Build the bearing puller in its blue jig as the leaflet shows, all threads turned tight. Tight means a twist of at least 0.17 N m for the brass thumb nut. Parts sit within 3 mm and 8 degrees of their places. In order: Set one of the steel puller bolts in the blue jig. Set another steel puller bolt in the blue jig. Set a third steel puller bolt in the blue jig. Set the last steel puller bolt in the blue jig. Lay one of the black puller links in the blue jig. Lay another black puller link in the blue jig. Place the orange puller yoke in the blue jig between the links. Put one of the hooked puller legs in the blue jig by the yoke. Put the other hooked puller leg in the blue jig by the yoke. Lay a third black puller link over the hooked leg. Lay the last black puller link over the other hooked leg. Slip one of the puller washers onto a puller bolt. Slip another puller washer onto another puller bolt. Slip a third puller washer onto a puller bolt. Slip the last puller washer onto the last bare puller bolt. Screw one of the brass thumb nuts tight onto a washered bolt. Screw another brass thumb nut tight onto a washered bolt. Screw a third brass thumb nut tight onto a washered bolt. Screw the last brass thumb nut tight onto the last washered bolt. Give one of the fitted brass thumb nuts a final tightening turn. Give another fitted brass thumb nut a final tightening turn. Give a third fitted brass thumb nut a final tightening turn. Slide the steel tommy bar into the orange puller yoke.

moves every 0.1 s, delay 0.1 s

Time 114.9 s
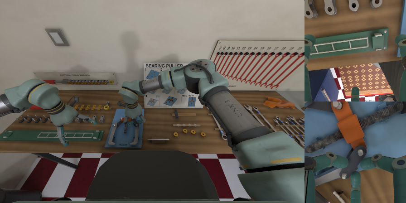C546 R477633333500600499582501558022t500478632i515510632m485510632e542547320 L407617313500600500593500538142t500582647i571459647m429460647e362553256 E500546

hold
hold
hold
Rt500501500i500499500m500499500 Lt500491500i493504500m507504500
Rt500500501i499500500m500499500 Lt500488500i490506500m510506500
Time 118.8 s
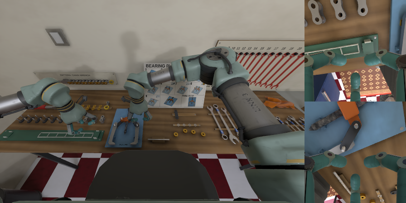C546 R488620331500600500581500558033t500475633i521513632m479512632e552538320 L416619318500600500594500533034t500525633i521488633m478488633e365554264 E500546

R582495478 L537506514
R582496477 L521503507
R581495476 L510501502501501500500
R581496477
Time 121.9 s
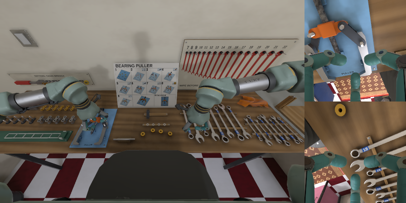C546 R550617315500600500582501558033t500475633i521513632m479512632e611531297 L426620322500600500596500529034t500525633i521488633m478488633e367556277 E500546

hold
hold
hold
hold
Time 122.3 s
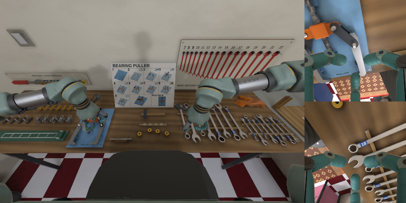C546 R551616315500600500581500558033t500475633i521513632m479512632e614531298 L426621322500600500596500529034t500525633i521488633m478488633e370556277 E500546

hold
hold
hold
hold
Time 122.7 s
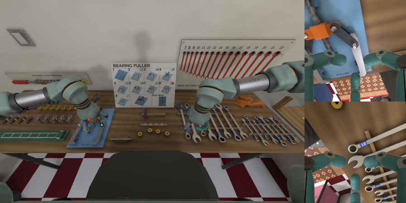C546 R551617315500600500582500558033t500475633i521513632m479512632e614531297 L427620322500600500596500529034t500525633i521488633m478488633e370556277 E500546

hold
L514500505500502500500
L530500512500504500500
L552500523500507500500
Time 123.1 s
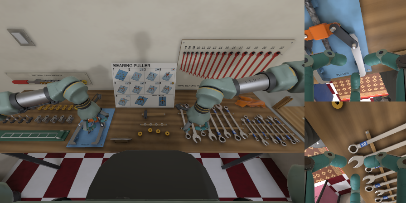C546 R551617315500600500582500558033t500475633i521513632m479512632e615531297 L429621323500600500596500528034t500525633i521488633m478488633e371556278 E500546

L567500530500508500500
L578500535500510500500
L583500536500510500500
L584500537501511500500
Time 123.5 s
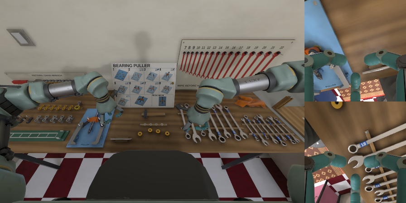C546 R551617315500600500582500558033t500475633i521513632m479512632e615531297 L448621333500600500598500520034t500525633i521488633m478488633e384557294 E500546

L584500536501511499500
L583501536501511499500
L579505534501510499500
L562515526501508499500
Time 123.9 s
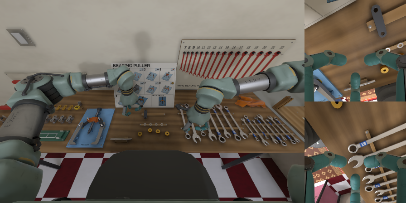C546 R551617315500600500582500558033t500475633i521513632m479512632e614531297 L474621345500600500600500508034t500525633i521488633m478488633e407556310 E500546

L541524517
L521522508501503500500
hold
L502506499
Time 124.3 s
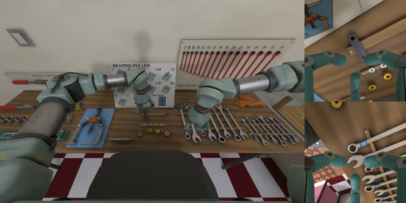C546 R551617315500600500582500558033t500475633i521513632m479512632e614531297 L487627351500600500600500502034t500525633i521488633m478488633e424559317 E500546

hold
L499501498500500499500
hold
hold
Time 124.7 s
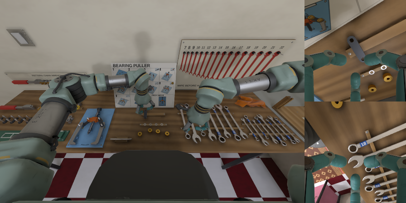C546 R551617315500600500582500558033t500475633i521513632m479512632e614531297 L488628352501600500600499502034t500525633i521488633m478488633e425560317 E500546

L499512498
L500523498500499500500
L500533497
L500533497
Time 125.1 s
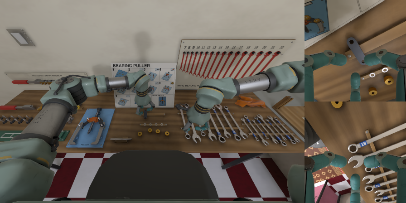C546 R551617315500600500582500558033t500475633i521513632m479512632e614531297 L488631352501600500600499502034t500525633i521488633m478488633e425562317 E500546

L500526498
L500518498
hold
hold
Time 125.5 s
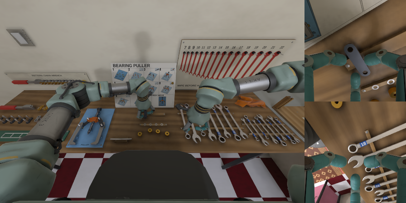C546 R551617315500600500582500558033t500475633i521513632m479512632e614531297 L488639351501600500600499503034t500525633i521488633m478488633e426567316 E500546

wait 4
L498500498
hold
hold
hold
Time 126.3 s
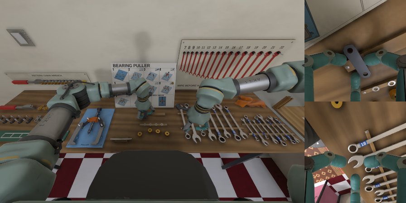C546 R551617315500600500582500558033t500475633i521513632m479512632e614531297 L488640351501600500600499503034t500525633i521488633m478488633e426568316 E500546

hold
Rt500498502i502501502m497501502
Rt500486510i513507511m487507511
Rt500466516i531517517m469518517
Rt500453513i541523513m459524513
Rt500456504i538521504m462522504
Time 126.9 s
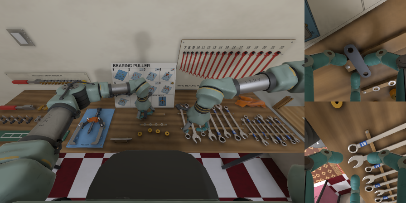C546 R551617315500600500582500558059t500462642i532519643m468519643e614531297 L488640351501600500600499503034t500525633i521488633m478488633e426568316 E500546

Ri524514498m476514498
hold
hold
hold
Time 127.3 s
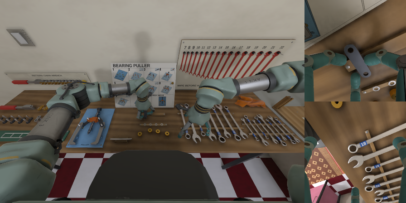C546 R551617315500600500582500558142t500419647i570540647m430540647e614531297 L488640351501600500600499503034t500525633i521488633m478488633e426568316 E500546

Lt500495500i496503500m505502500
hold
Li495503500m505502500
Lt500501500i499500500m505503500
L499501497t500500499i498501498m501502499
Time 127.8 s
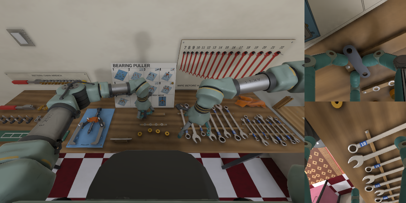C546 R551617315500600500582500558142t500418646i570541647m429541647e614531297 L488640352501600500600499503027t500522633i519489633m482489633e426568316 E500546

Lt500499498i496502497m502502497
Lm502501498
L499500498
L499499498t500499500
L499498498
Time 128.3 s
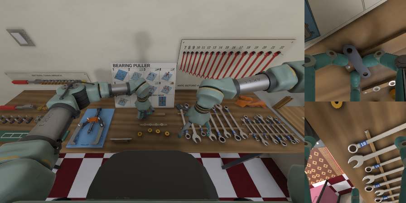C546 R551617315500600500582500558142t500418646i570541647m429541647e614531297 L488640351501600500600499503027t500522632i520490633m482490633e425568316 E500546

L500497498
L500496498
L500489498t500498500m502502499
L499478498t500498499i498501500e504492502
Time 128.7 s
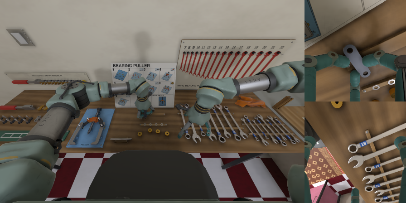C546 R551617315500600500582500558142t500418646i570541647m429541647e614531297 L488639351501600500600499503024t500522632i516490631m484490632e425568316 E500546

L495463497500501500500e499483502
L487448496500502500500t500498499m502502499
L469448492500506500500t500497499
L445462487500510500500i498502499
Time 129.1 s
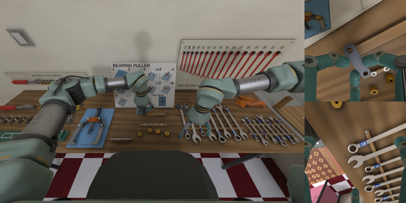C546 R551617315500600500582500558142t500418646i570541647m429541647e614531296 L486628351501600500600499501022t500522633i515491632m485491632e423562316 E500546

R499500498 L425480483500514500500
L414493481500517500500
L410498480499518500500
L410500480499518500500
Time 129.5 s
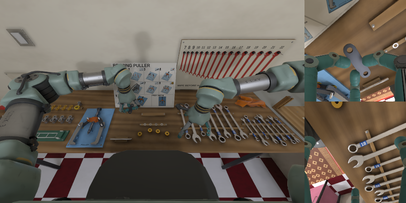C546 R551616315500600500582500558142t500418646i570541647m429541647e615531297 L464620346501600501599499486021t500521633i515491632m485491632e405554310 E500546

L410500480500518501500
L410500479500518501500
L410500480500518501500
L410500479500518501500
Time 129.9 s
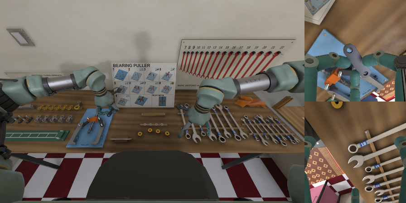C546 R551616315500600500582500558142t500418646i570541647m429541647e615531297 L436620341501600500594499467021t500521633i515491632m485491632e384551294 E500546

L410502480500518501500
L412503480500518501500
L424510483500515501500
L445520487500511501500
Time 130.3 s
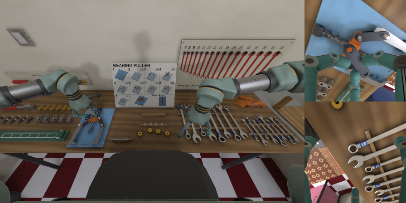C546 R551616315500600500582500558142t500418646i570541647m429541647e615531297 L408621335501600500587500450021t500521633i515491632m485491632e370550276 E500546

L467524491500507500500
L485519495
hold
hold
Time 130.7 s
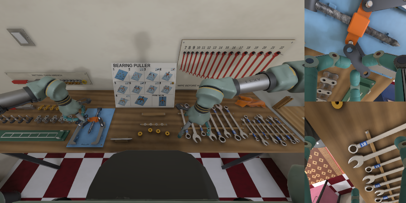C546 R551616315500600500582500558142t500418646i570541647m429541647e615531297 L397627332501600500582499443021t500521633i515491632m485491632e366552267 E500546

L501500498500500501500
hold
hold
hold
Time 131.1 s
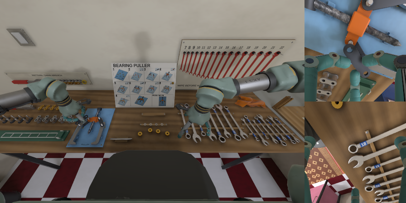C546 R551616315500600500582500558142t500418646i570541647m429541647e615531297 L397628332500600500582500443021t500521633i515491632m485491632e365553267 E500546

hold
hold
L502499499
hold
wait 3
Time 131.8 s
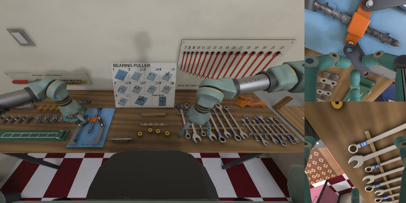C546 R551616315500600500582500558142t500418646i570541647m429541647e615531297 L397627332500600500582500443021t500521633i515491632m485491632e366553268 E500546

L501501499497500496500
L501503499495500492500
L501504500492500489500
L500505500492500489500
L501503500494500492500
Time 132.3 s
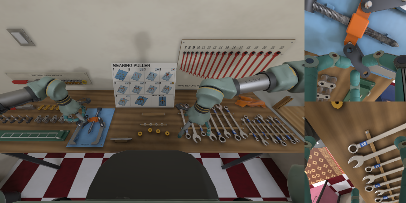C546 R551616315500600500582500558142t500418646i570541647m429541647e615531297 L397628332506600496582492443021t500521633i515491632m485491632e366553268 E500546

hold
L501500498
hold
hold
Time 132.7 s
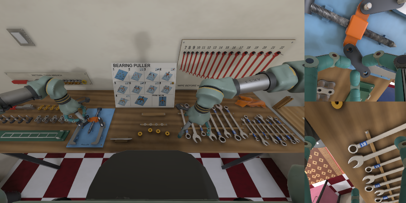C546 R551616315500600500582500558142t500418646i570541647m429541647e615531297 L397629333513599491581484444021t500521633i515491632m485491632e367554270 E500546

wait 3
L500500498
hold
hold
L500501498
L500502497
L501504497
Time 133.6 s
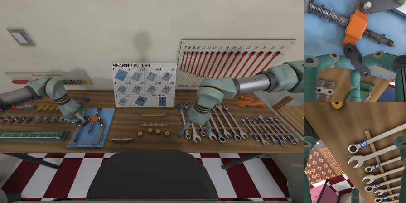C546 R551616315500600500582500558142t500418646i570541647m429541647e615531297 L397629332513599491581484444021t500521633i515491632m485491632e367554270 E500546

L501506498
L501509498
L501511499
L501512498
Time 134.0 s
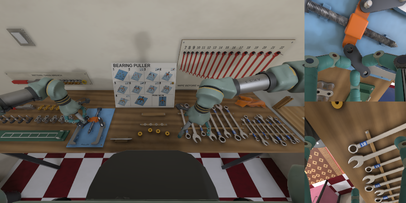C546 R551616315500600500582500558142t500418646i570541647m429541647e615531297 L397631332513599490581484444021t500521633i514491631m485491632e367555270 E500546

L501510498
L501507498
hold
hold
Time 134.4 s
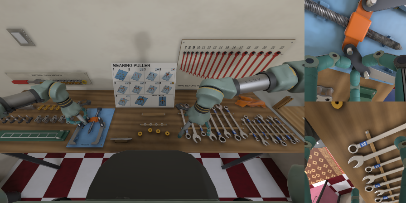C546 R551616315500600500582500558142t500418646i570541647m429541647e615531297 L397634332513599490581484444021t500521633i514491631m485491632e367556270 E500546

hold
R485503499500495500500t500505500i497498500m503498500
R468505501500488500500t500513500i490494500m510494500 Lt500499499i501500500m499500500
R444509503500480500500i490494500 Lt500501499i504498501m496498501
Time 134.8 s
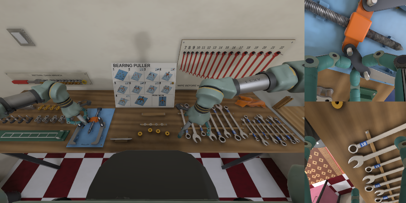C546 R551617315500600500581500558142t500419647i570540647m430541647e614531297 L397634332513599491581484444021t500521633i514491631m486491631e367556270 E500546

R430512504501475500500t500510500i491495500m509495500 L500500499t500503499i507497501m494497501
R433517503500477500500t500506500i491495499m509495499 Lt500503500i507497501m493497501
R447520501500482501500t500505500i491495499m509495499 L500498498500500501500i504498501m493497502
R469517499500489501500t500505500i491495500m509495500 L501487497504500506500m494497502
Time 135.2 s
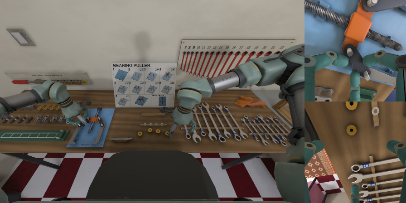C546 R532620317501600500566500575118t500433647i558533647m442534647e596532309 L397634332513599490581484444029t500524632i520489632m482490631e367556270 E500546

Rt500506500i489494500m510494500 L503474496508500511500
Rt500507500i489494500m511494500 L503461497509500512500m499499501
Rt500508500i490494500m510494500 L502457497507500510500m501500500
Rt500508500i490494500m510494500 L501468498
